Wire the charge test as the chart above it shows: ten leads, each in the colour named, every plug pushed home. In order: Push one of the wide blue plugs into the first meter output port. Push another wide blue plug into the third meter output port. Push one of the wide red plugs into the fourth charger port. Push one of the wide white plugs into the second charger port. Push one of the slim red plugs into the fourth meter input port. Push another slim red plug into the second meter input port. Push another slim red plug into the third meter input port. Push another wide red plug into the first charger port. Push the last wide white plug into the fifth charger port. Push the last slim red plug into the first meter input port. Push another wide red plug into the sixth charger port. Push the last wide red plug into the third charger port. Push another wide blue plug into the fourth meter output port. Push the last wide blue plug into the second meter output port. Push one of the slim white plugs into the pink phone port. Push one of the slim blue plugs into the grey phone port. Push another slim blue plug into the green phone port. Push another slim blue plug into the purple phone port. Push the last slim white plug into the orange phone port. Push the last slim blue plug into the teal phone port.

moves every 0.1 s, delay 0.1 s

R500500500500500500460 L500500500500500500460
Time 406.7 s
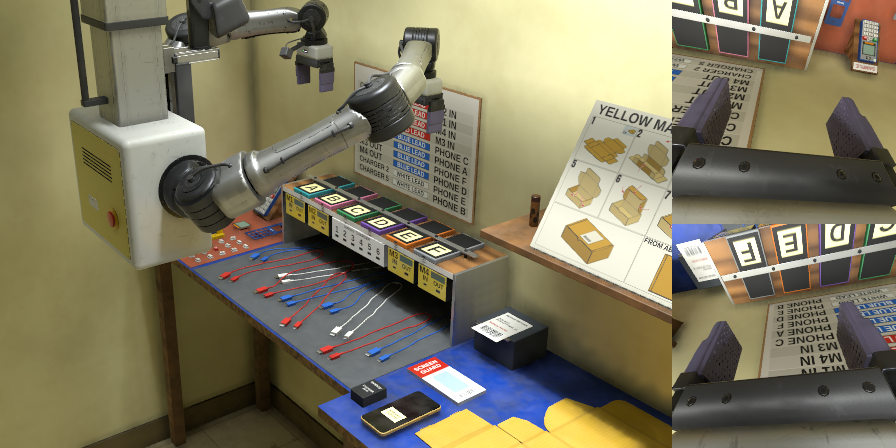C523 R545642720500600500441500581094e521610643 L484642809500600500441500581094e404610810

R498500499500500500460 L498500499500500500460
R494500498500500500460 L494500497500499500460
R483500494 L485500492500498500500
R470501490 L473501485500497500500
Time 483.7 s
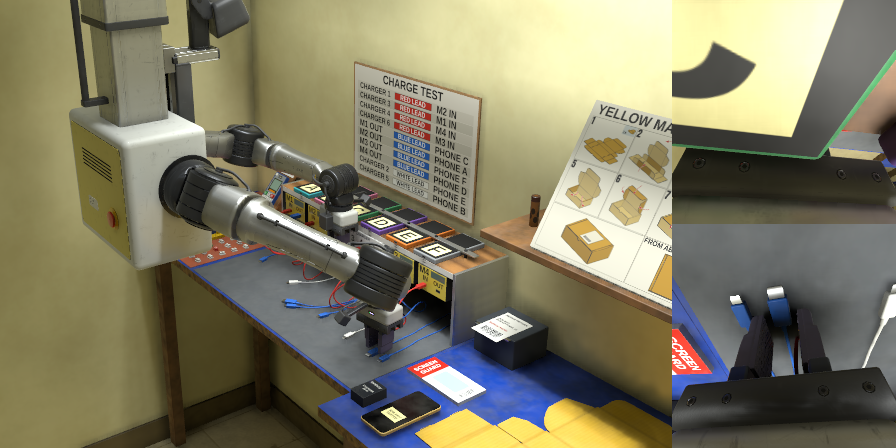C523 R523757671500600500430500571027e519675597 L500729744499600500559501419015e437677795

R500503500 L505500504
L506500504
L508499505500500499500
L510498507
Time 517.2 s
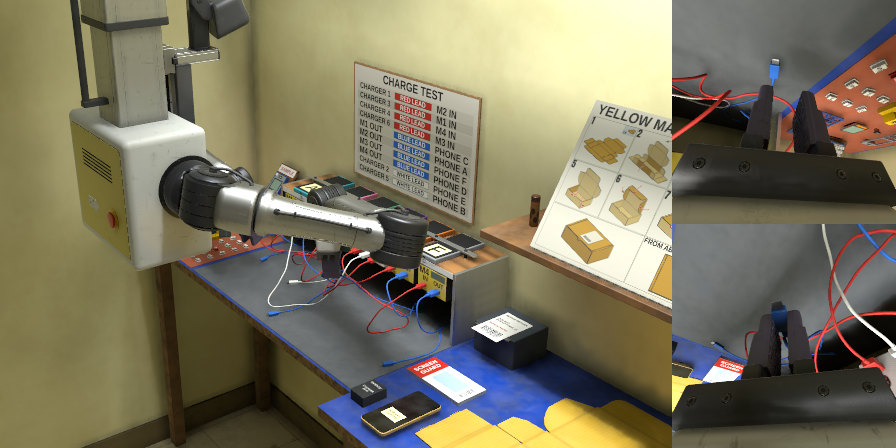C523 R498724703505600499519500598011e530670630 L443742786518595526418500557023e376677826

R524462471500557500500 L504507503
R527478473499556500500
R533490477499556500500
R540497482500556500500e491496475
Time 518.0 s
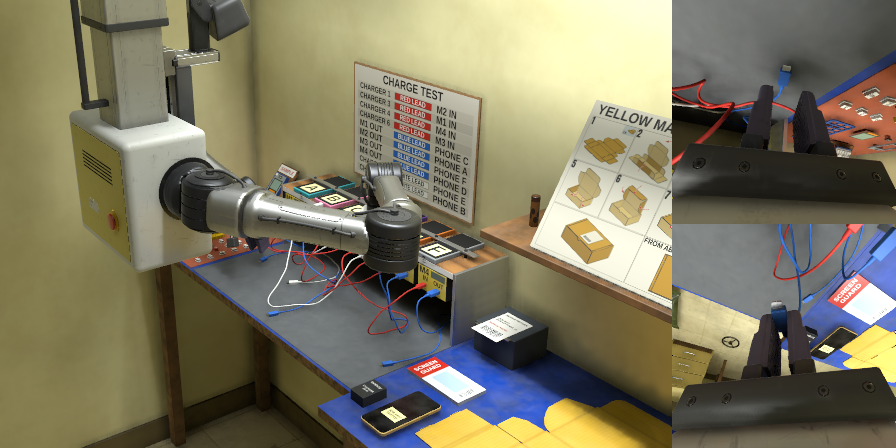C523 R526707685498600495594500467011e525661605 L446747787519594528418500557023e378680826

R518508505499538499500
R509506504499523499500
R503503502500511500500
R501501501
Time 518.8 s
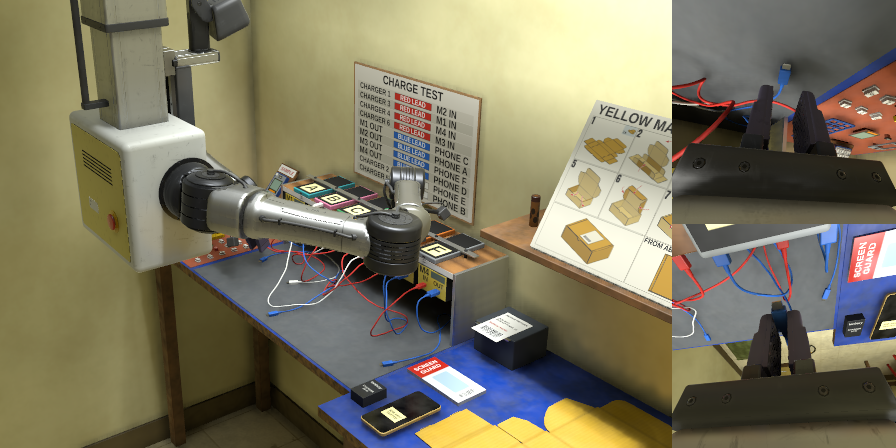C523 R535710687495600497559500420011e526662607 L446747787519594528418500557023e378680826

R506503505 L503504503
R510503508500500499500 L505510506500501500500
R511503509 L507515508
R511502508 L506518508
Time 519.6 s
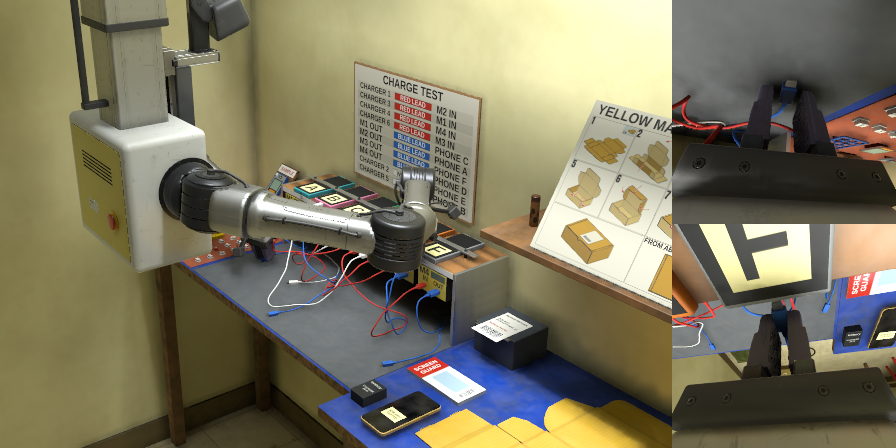C523 R542712692496600497560500420011e528663613 L450756791519594528418500557023e380683824

R505500504
R507500505
R508499506
R508499506
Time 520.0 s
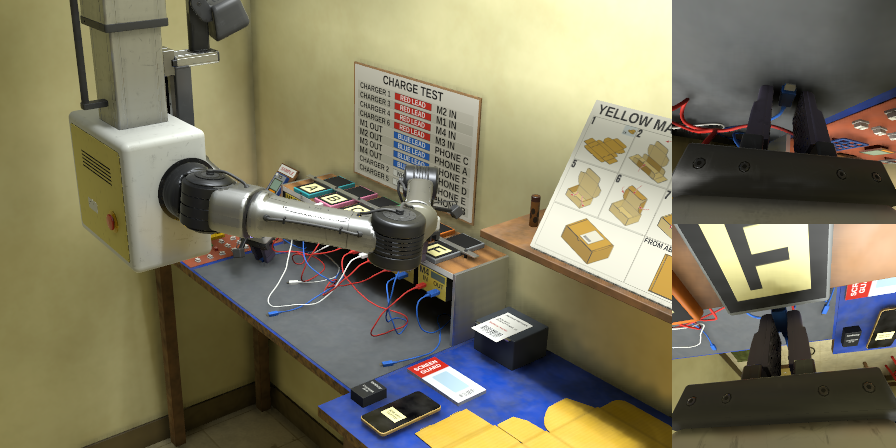C523 R544712693495600496560500420011e528663615 L450757791519594528418500558023e380684824

R506498505
hold
R505499504
R503500502
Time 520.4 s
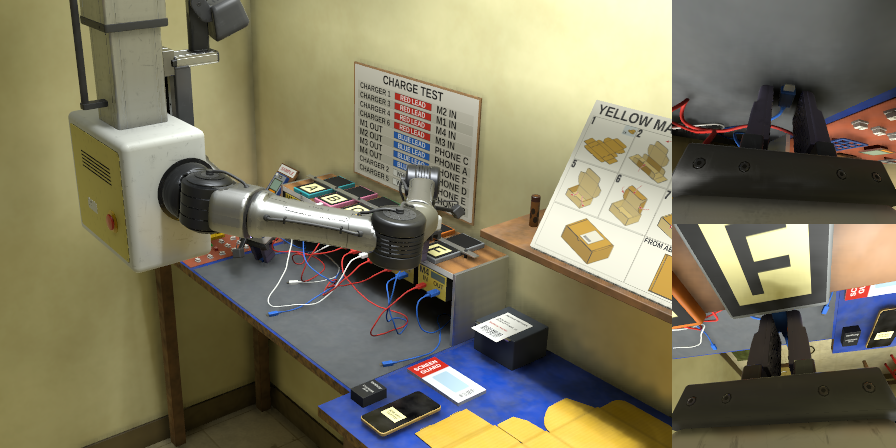C523 R544712693495600495560499420011e528663616 L450757791519594528418500558023e380684824

R501500501
R500500501
hold
hold
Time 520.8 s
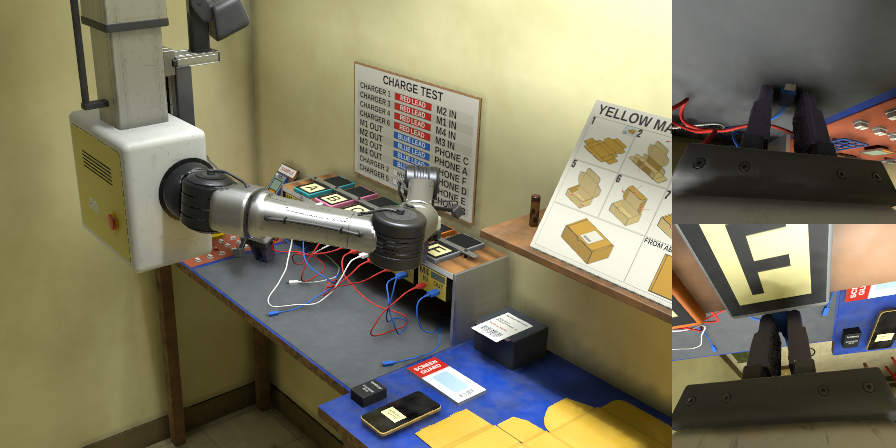C523 R544712693496600496559499420011e528664615 L450757791519594528418500557023e380684824

hold
hold
R500500501501500500512 L500500501501500499477
hold
L500500500500500500500
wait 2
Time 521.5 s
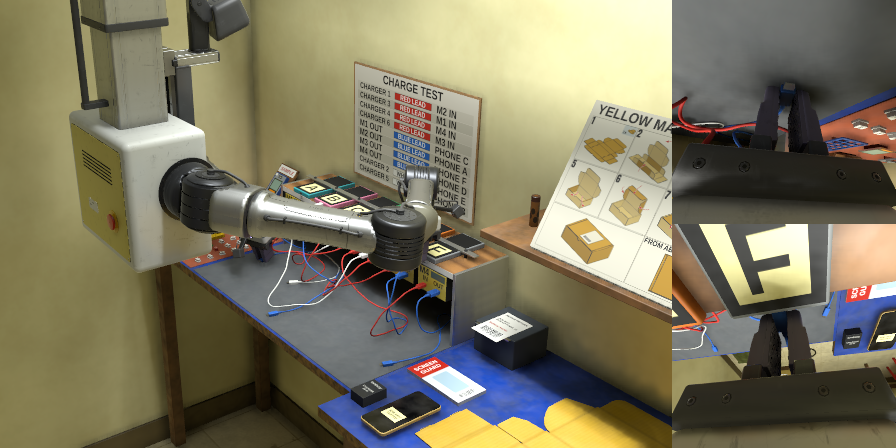C523 R544712693496600497559500419018e528664615 L450756792520594528418500557011e380684824

hold
R500497499 L498497499
R500492499 L496493497
R499483499 L490482492500498500500
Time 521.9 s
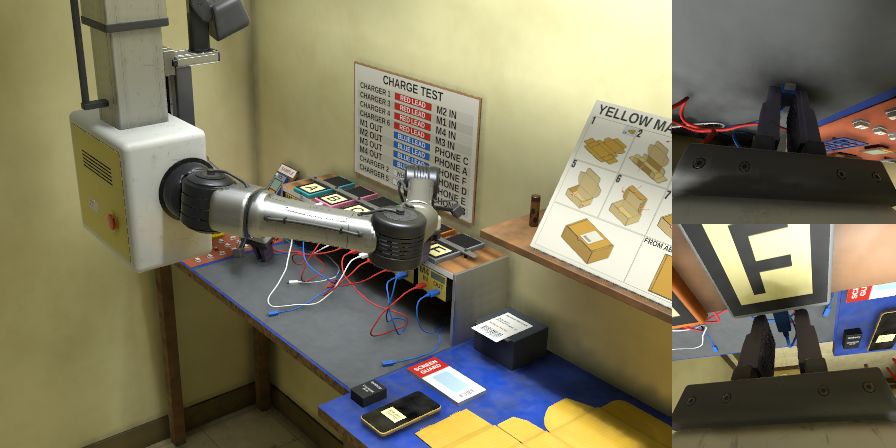C523 R544711693496600497559500420023e528664615 L450756791520594528418500557011e379684824

R496475497500499500500 L483466484500494500500
R489477491500492500500 L484453478500483500500
R480487482500482500500 L492447472500469501500
R475495473500470500500 L504443467500458501500e550495492
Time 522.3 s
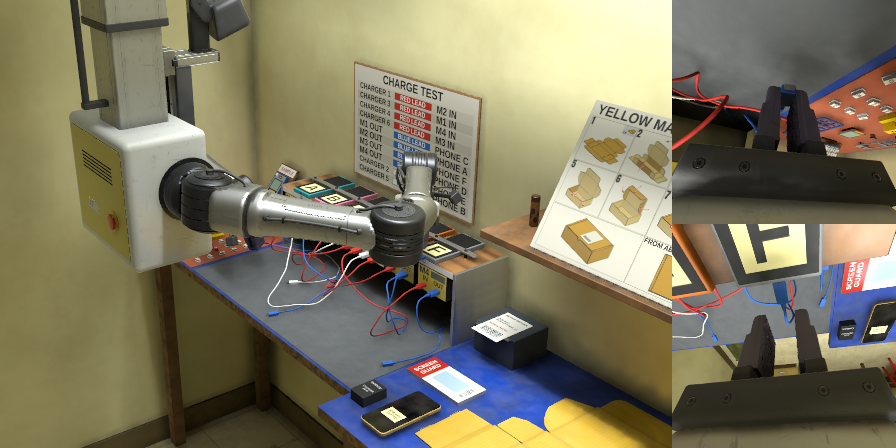C523 R542703691497600497563500423023e528660612 L444742785517594530412501547011e378680826

R473499467500457500500 L516442464500451501500e566493485
R472500465500449500500 L523445462500448501500e572483480
R473501464501447500500 L525450460500448501500e569461479
R478502466501448500500 L528460461500448500500e561444476
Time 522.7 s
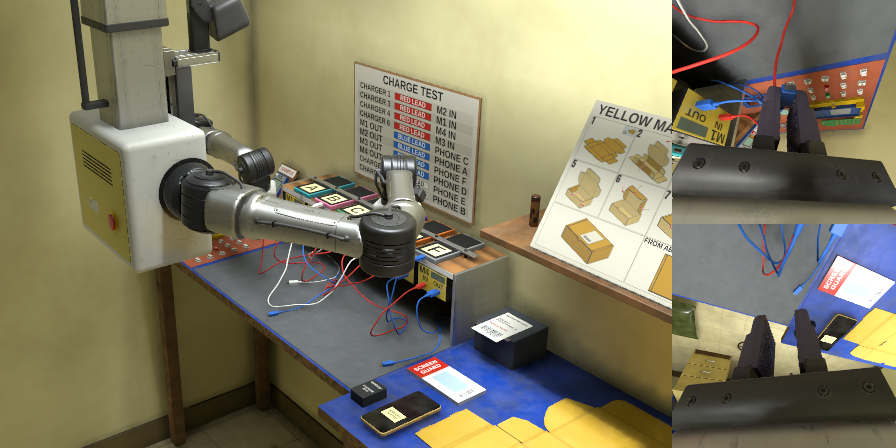C523 R530701678499600496596500472023e522659598 L449718770493594533402500479011e404676820

R485505471501447501500 L532475462500447500500e551440474
R494514478501446501500 L538488466499447500500e541453472
R502528483500445501500 L546495471499446500500e534479472
R506540487500445501500e491508488 L550499476500446499500
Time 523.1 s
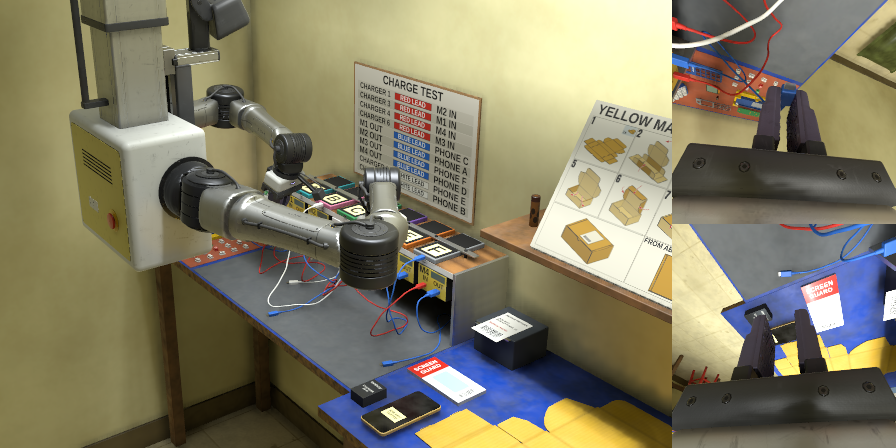C523 R524704665501600498587500550023e513658585 L463706754471594519446500416011e427653809

R508548488501446501500e493506492 L550502482500447499500
R508553489501446501500e496507496 L544504489500449499500
R507555491500448501500e500511501 L534508497499452499500
R505552493500456500500 L523509501499461499500
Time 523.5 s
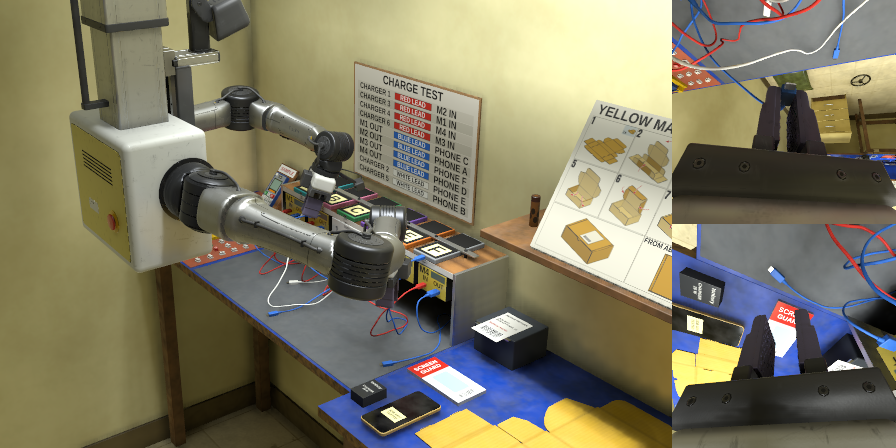C523 R527725660500600500521500598023e511662581 L484706746466594493522501403011e436654801

R503546495500469500500 L513507503500476499500
R501535497500482500500 L506504502500489500500
R501520499500492500500 L502501501500496500500
R500509500
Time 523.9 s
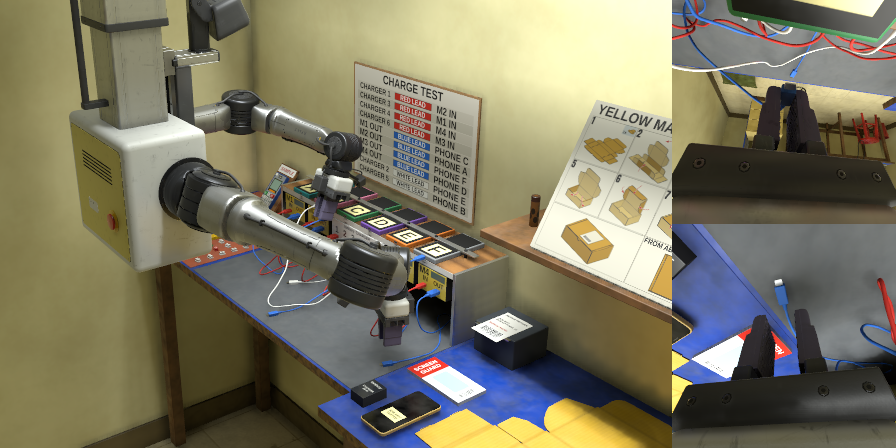C523 R528745657500600500472500596023e512667584 L490709747472594480559500419011e436656801

hold
R500500500
hold
hold
R501502500 L504501502
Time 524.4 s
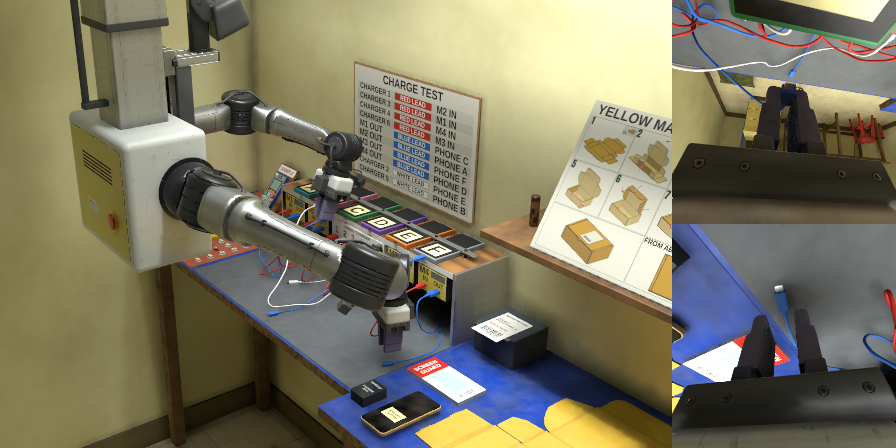C523 R528747657500600500470500595023e512668584 L490709747473594480559500420011e436656801

R502505500 L507503505
R504511500 L510503507
R505518501 L512503509
R503521501 L512502509
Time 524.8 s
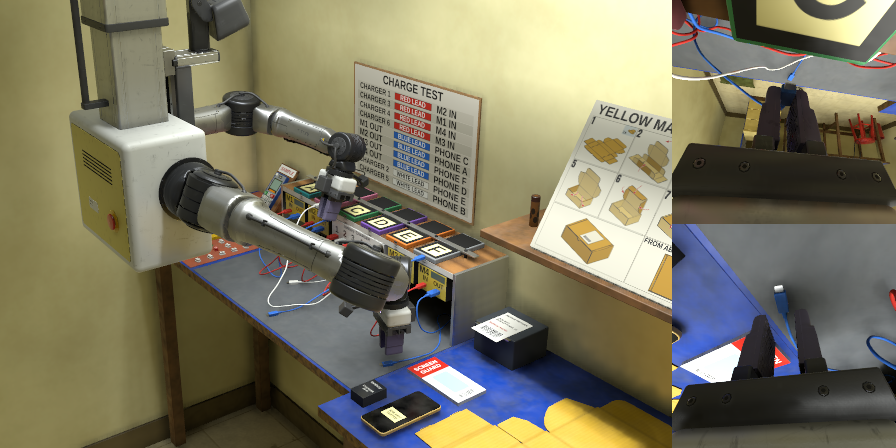C523 R529750657500600500470500595023e513669585 L493710749472594480559500420011e437657800

R501519500 L511501508
R500513500 L508501505
R500507500 L506500503
R500503500 L505500504
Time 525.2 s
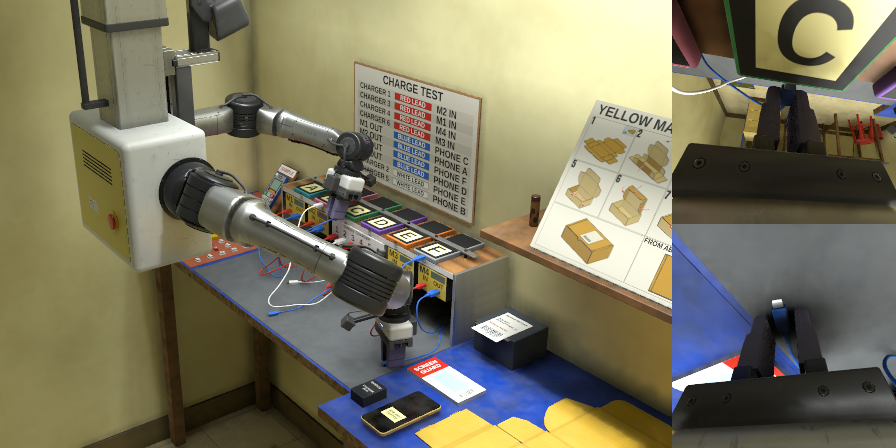C523 R530757658500600500470500595023e514672588 L498711752472594480559500420011e438658799

L506499504
L507498505
L509498507
R501500500500500500500 L509497507
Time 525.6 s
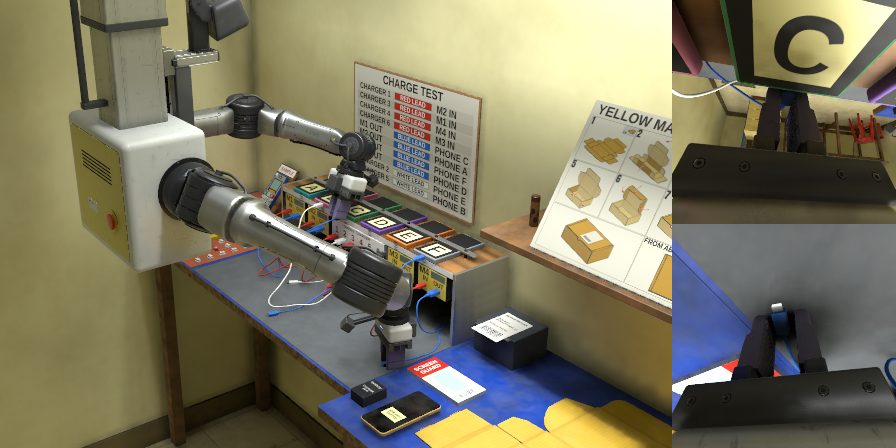C523 R530758657500600500470500596023e514672588 L499711753471594479559501419011e439658798

L508497506
hold
L506497504
L504498502
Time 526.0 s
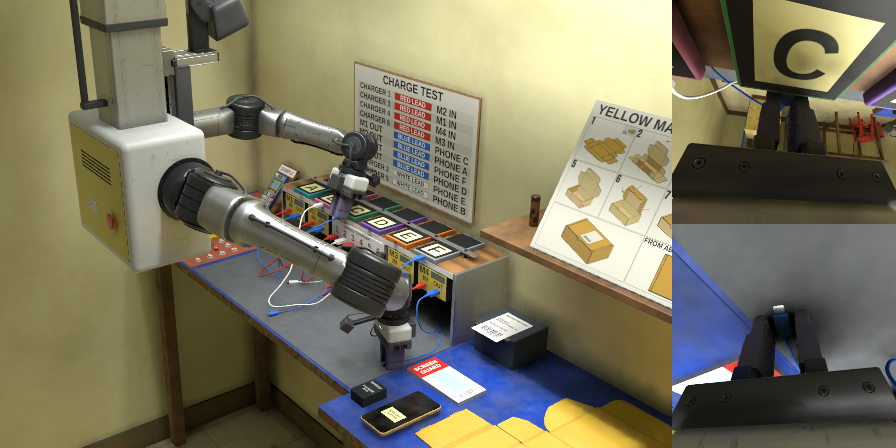C523 R530758657500600500470500596023e514672588 L500711754471593479559501419011e440658797

L502499501
L501499501
hold
hold
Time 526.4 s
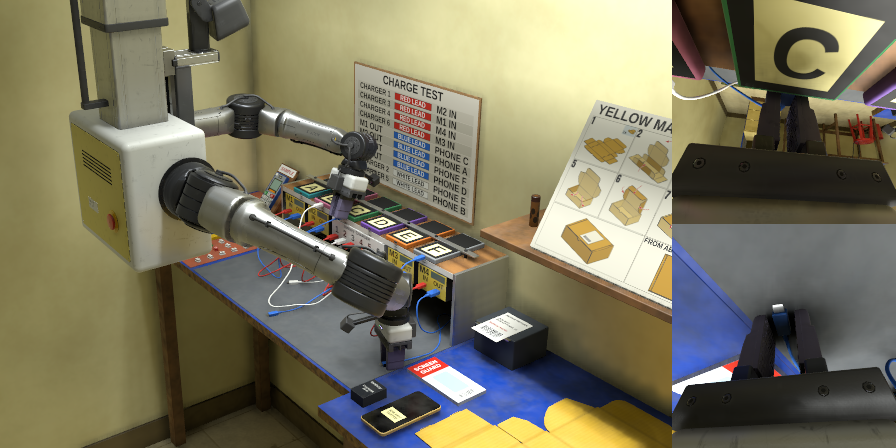C523 R530758657500600500470500596023e514672588 L500711754472594480559500420011e439658798

R501500501500500500477 L501499500500500499512
hold
hold
hold
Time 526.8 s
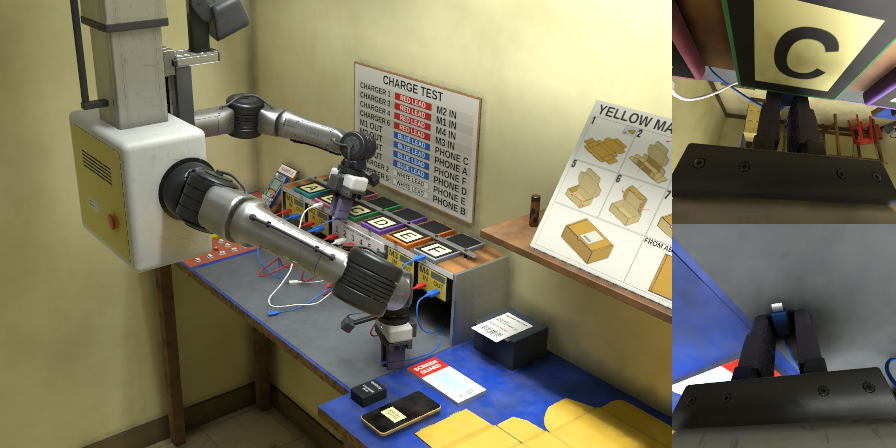C523 R530758658500600500470500596017e514672588 L500711754473594480559500420011e439658798

hold
hold
L500499500
L500494500
L499488500
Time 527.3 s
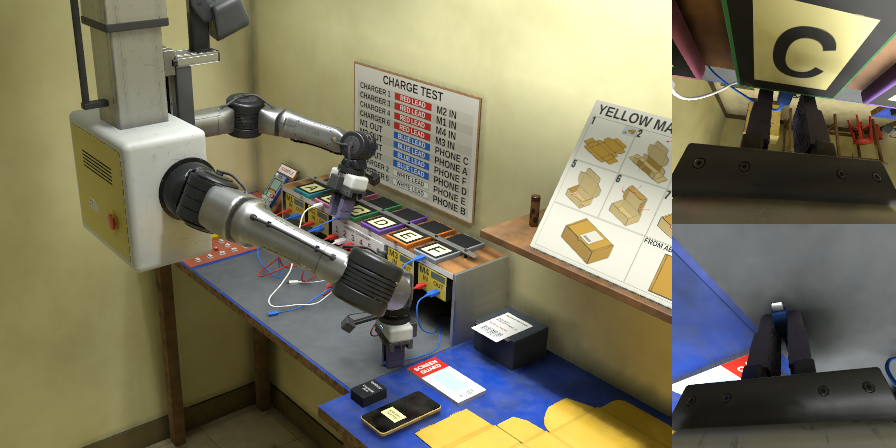C523 R530758658500600500470500596011e514672588 L500710754473594480559500420023e439658798

L497479499
L492474495500503500500
R500496500 L481482489501512499500
R499489500500501500500 L470493484501522498500
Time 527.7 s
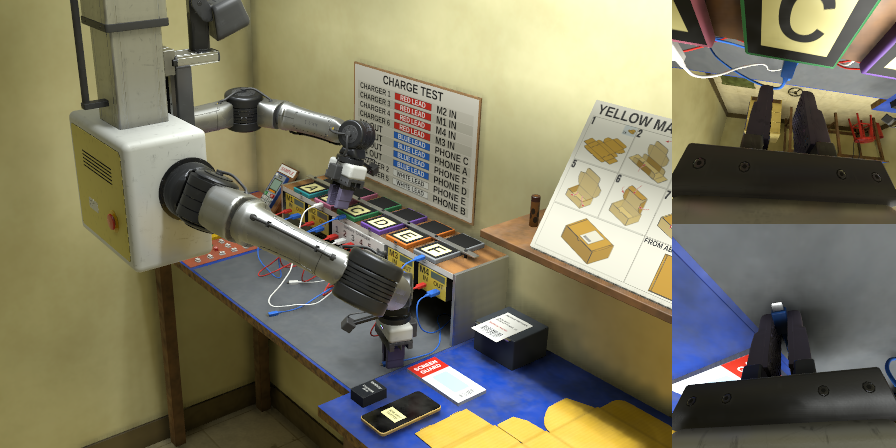C523 R530758658500600500470500596011e514672588 L498702753473594480558500419023e438653799

R498473501500504500500 L461498483501535497500
R496459505500510500500 L456499484501545496500
R491449515500523500500 L455500485501550495500
R483445524500536500500e506486505 L456501486500551495500
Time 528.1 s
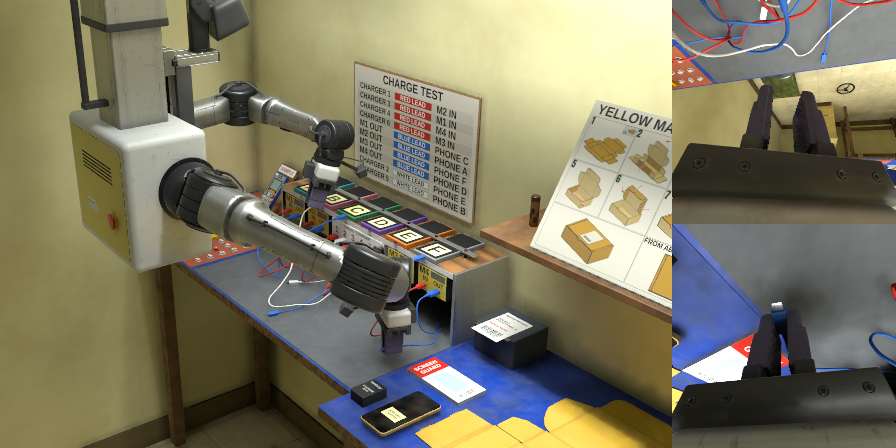C523 R529747659500600500478500597011e513669585 L482700746472596496512500401023e435650802

R477446532500544501500 L458500487498549496500
R474449537500546501500 L462500488498546497500
R471453541500546501500 L469500492497545497500
R470456542500546500500 L478501497496544497500
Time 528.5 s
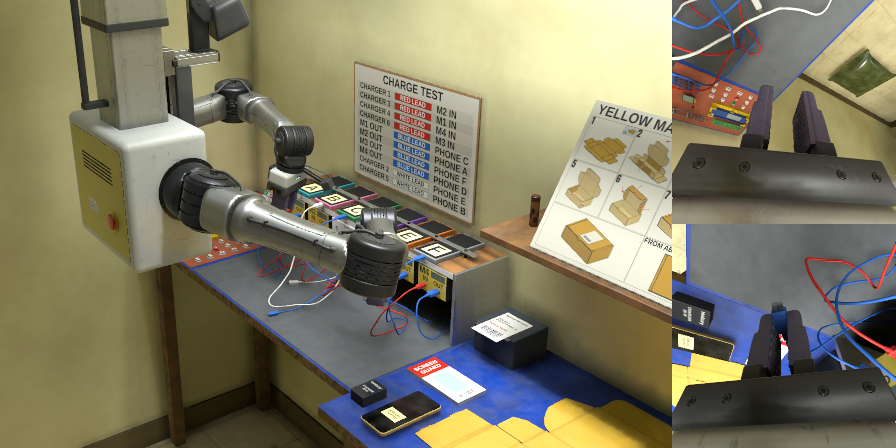C523 R520723671500600500538500593011e517664590 L464700740483598513442500419023e432649805

R472464544500546500500 L484503502496544498500
R475478547500547500500e523498556 L490506506496545499500
R478490551500548501500e520501562 L493510509495547499500
R483496556500550501500e516504565 L494518510495549500500
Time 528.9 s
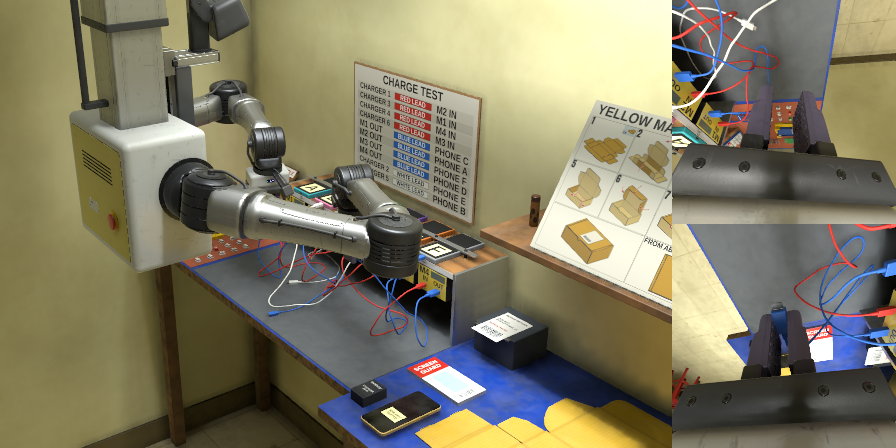C523 R508708690501600500589499546011e527663611 L457702740496599514403500474023e427652809

R489499560500552500500e511504567 L493525509495550501500e481515515
R495501557500553499500 L493529508495551502500e481516512
R501503549501552499500 L495529507496550502500e483515511
R506507535501548500500 L496526504496547503500
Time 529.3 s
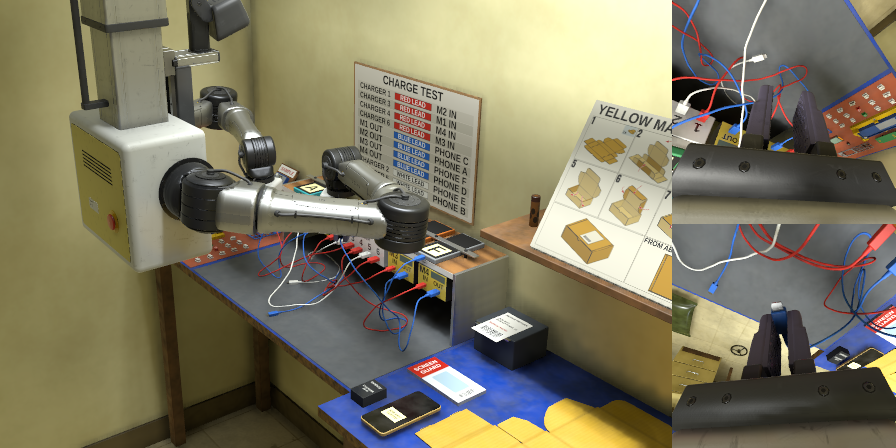C523 R502707715500600499596500471011e532665639 L454712744503600506412500548023e419658815

R509508522501541500500 L498521501497540503500
R508507511500527500500 L499513500499525502500
R504504504500513500500 L500506499499513501500
R502502501500505499500
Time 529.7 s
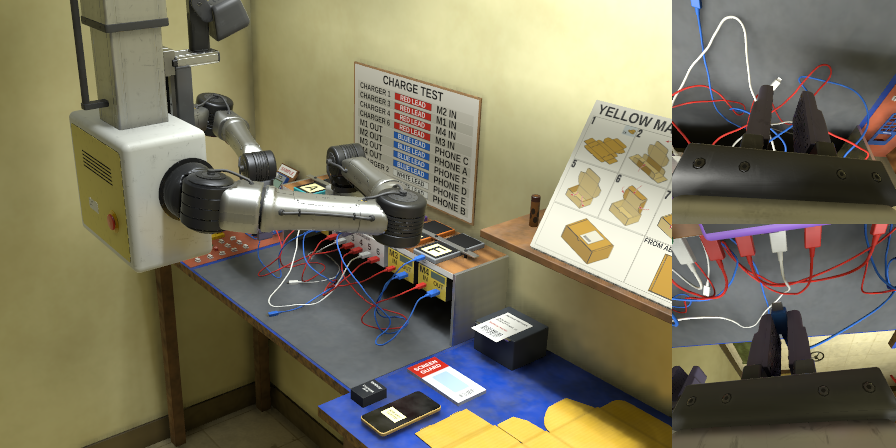C523 R505710726500600500563500422011e531668649 L453721745501600500452500588023e415663817

hold
hold
R503501502
R507502505
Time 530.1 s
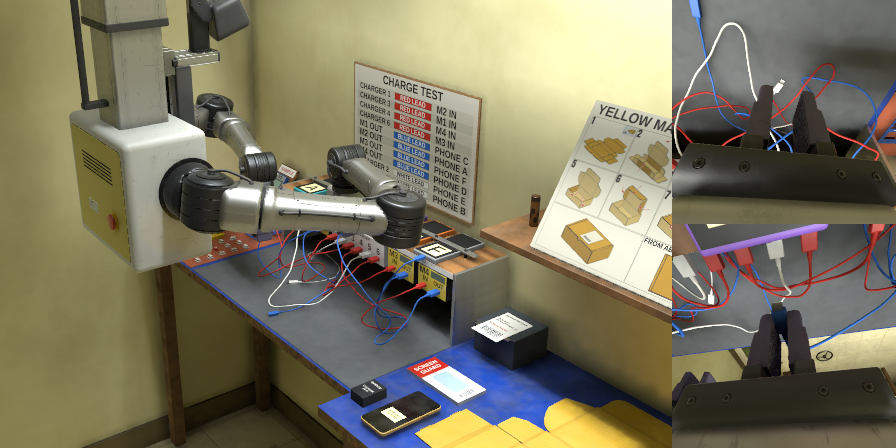C523 R505711727501600500559499419011e531668649 L453721745500600500456500590023e415663817

R510503507501500501500
R512503509
R512502508 L500500500
R510501507
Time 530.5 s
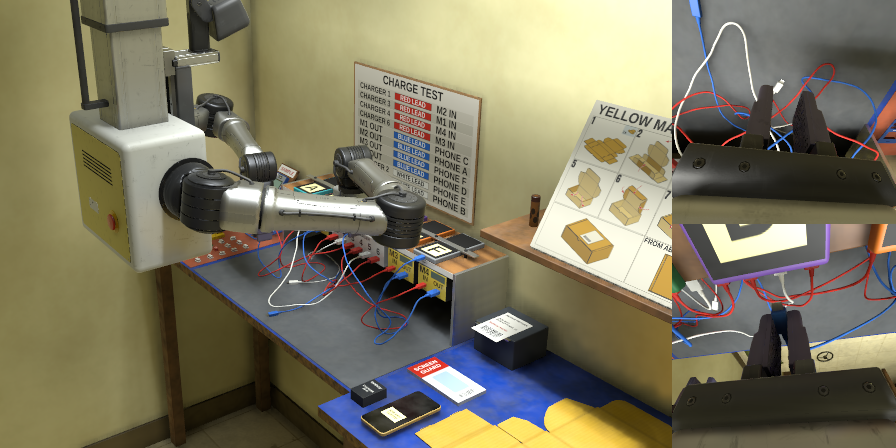C523 R510712730500600500559500419011e531669651 L453721745500600500456500590023e415663817

R507500506
R506500505
R505500504
R506499504
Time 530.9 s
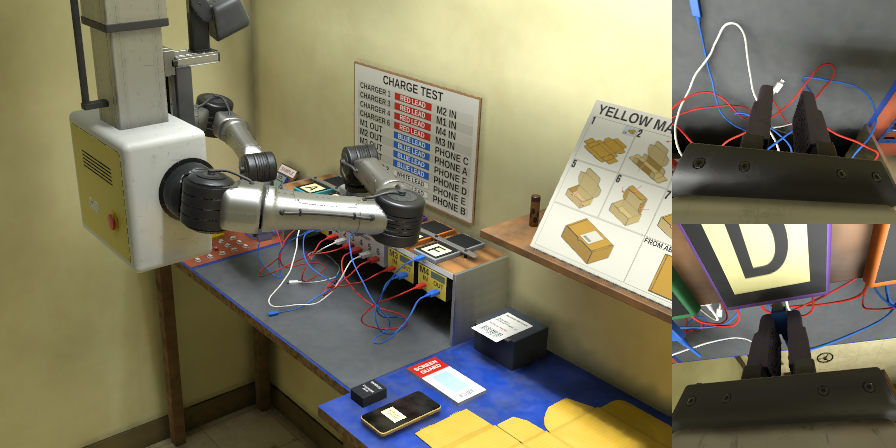C523 R513712732499600500559500420011e530669652 L453721745500600500456500590023e415663817

R507498505e500494502
R509497506e500493502
R510497506e500496502
R509497506501500498500e500499501
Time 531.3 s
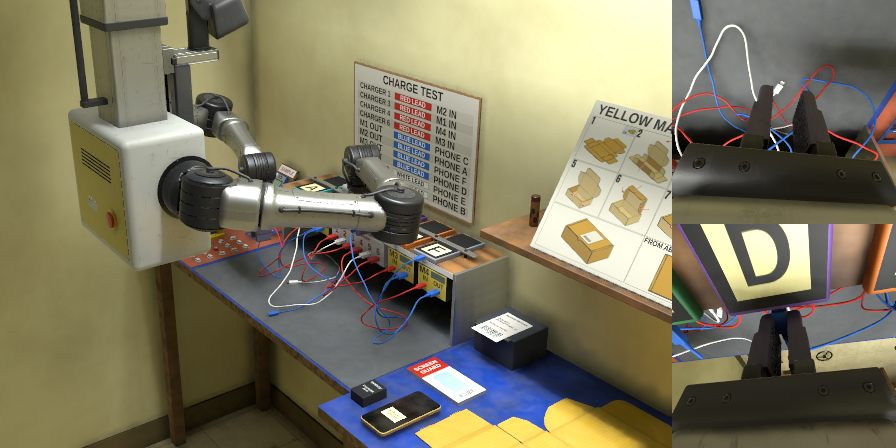C523 R514712733498600499560501420011e530667653 L452721744500600499456500590023e415662817

Re500500500
R506497504
R504498503
R502499501
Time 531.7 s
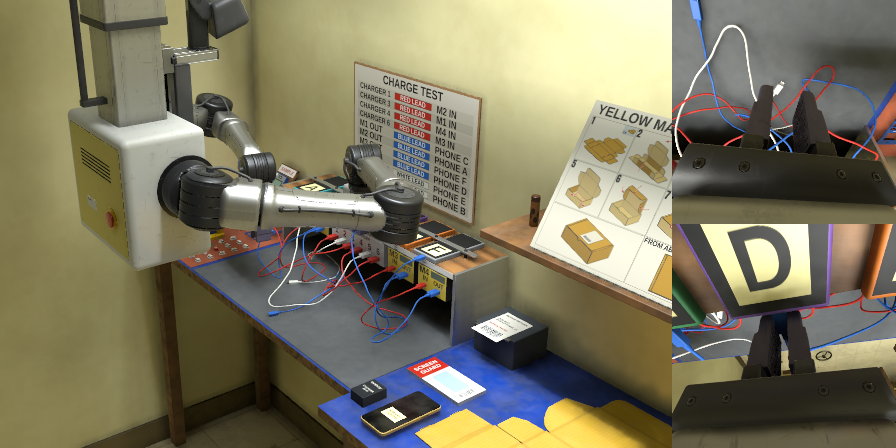C523 R514712733498600499560500420011e530668654 L452721744500600499456500590023e415662817

hold
hold
R501498501
hold
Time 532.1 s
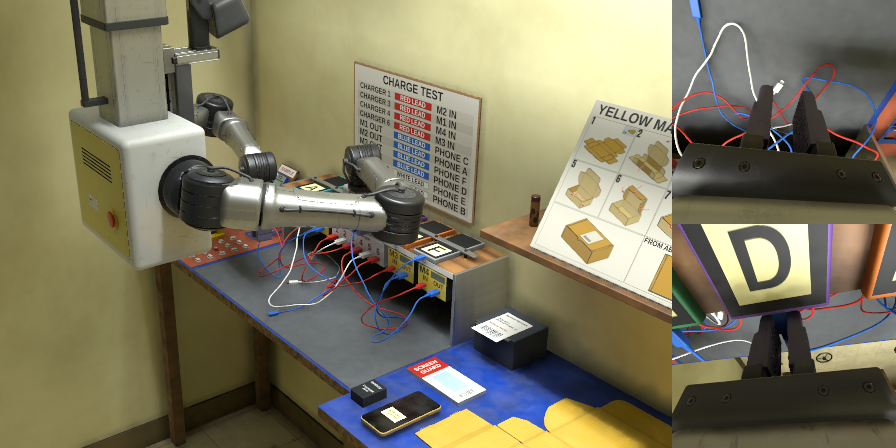C523 R514712733499600500560500420011e530668653 L452721745500600500456500590023e415662817

R501500501500500500500
hold
hold
hold
R501500500500500500512
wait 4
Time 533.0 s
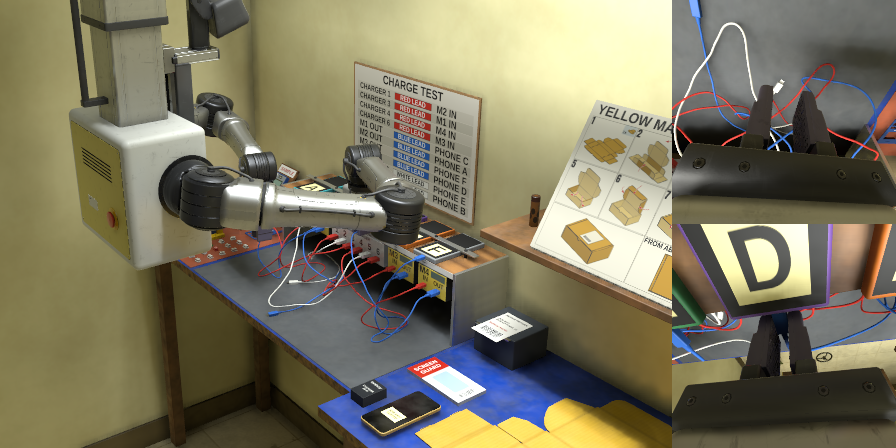C523 R515712733499600500560500420017e530668653 L453721745500600500456500590023e415662817

hold
R500499500
R500495500 L499500502
R500488500501500499500 L497500505
R498480499 L490500514
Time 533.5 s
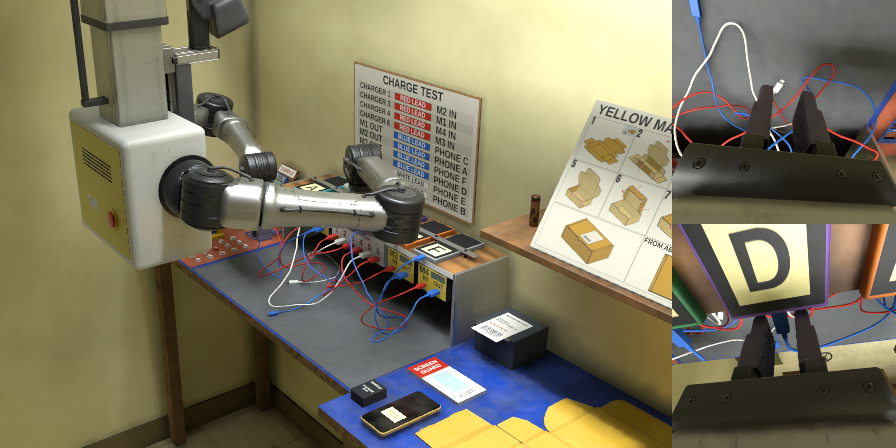C523 R515711733499600500560500420023e530667653 L452721745500600500456500590023e415662817

R494474497500499500500 L482500524
R483479493499490501500 L473500537
R470490490498480502500 L467500546
R458498490496468503500 L463500550
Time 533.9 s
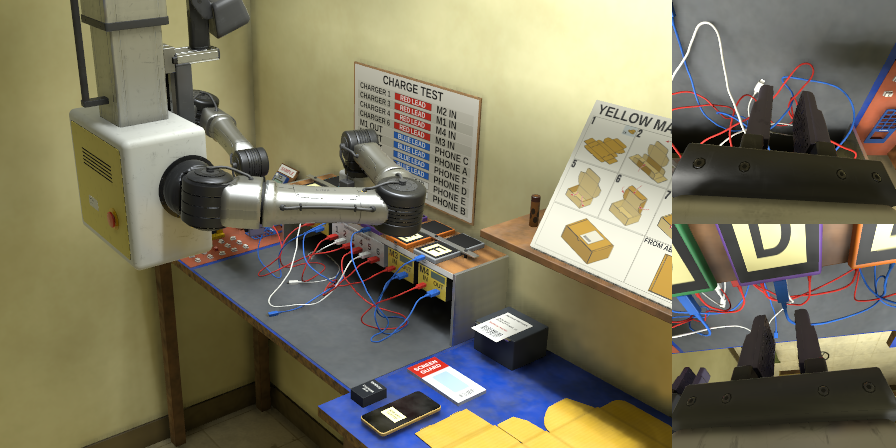C523 R511702732500600500565500424023e531663653 L445721755500600499456501590023e401662823

R450500493494457504500 L462500551501500501500e424491514
R448500498493452503500 L466500547e430491507
R448500502493450502500e493491538 L472500540e440494501
R455504507493450501500e490482543 L480500528
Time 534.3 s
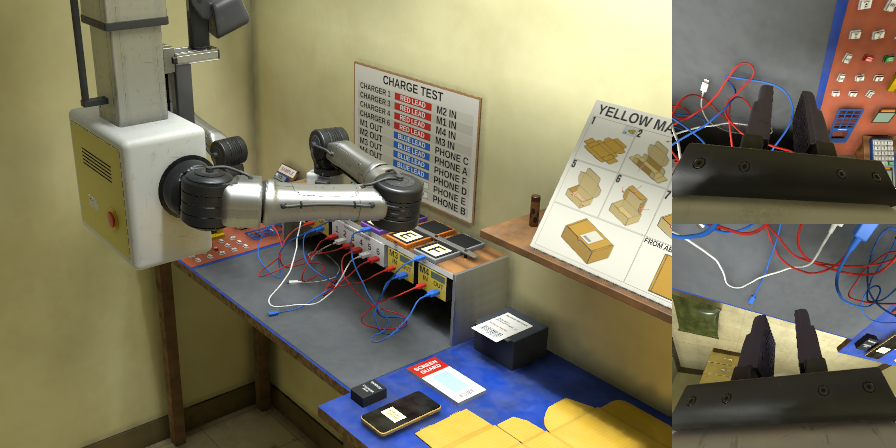C523 R491701728498600492596500473023e530663660 L429721777500600500456500590023e369658829

R465509514493450500500e487488544 L489500516
R474521521493450498500 L496500507
R480534526494450497500 L499500503
R482545527495450496500
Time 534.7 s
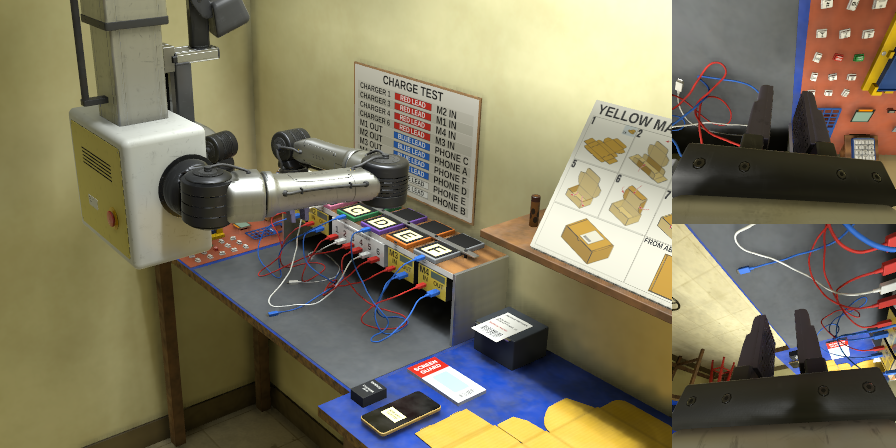C523 R475706734510598483588500547023e523659680 L423721785500600500456500590023e356657828

R483550528496450495500
R487551528497452494500
R492551527499454494500
R498547522500464496500
